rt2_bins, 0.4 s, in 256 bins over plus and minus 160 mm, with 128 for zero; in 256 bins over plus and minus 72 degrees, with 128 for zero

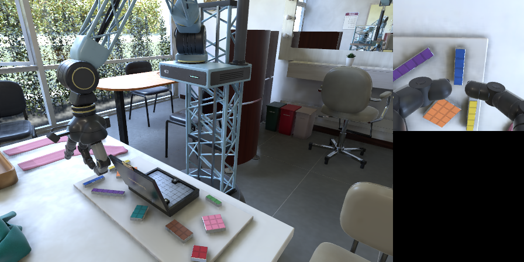R 684 268 53, -1 0 -100, 7 -100 0, 16, tips 0 -21 158, 30 124 158, 0 18 160, -30 124 158. Base. Camera 887 933 438, -63 -68 -38, -74 68 1

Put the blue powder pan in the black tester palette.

0 129 127 107 128 128 128 232 128 129 128 128 127 128 128 127 128 128 127 128 128 128 128
